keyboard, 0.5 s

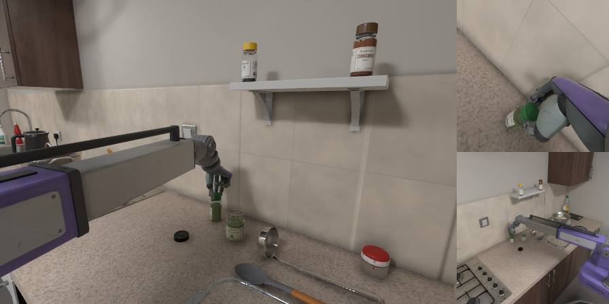R -44 332 776, -1 100 0, 44 1 90, 29, tips 11 23 121, 25 66 123, 6 69 122, -8 28 66, -17 31 57. Camera 436, 0 22 98, 100 -1 0

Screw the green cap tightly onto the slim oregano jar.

> d1 f1 e42 x15 ring 0 0 -1 little -1 1 -1
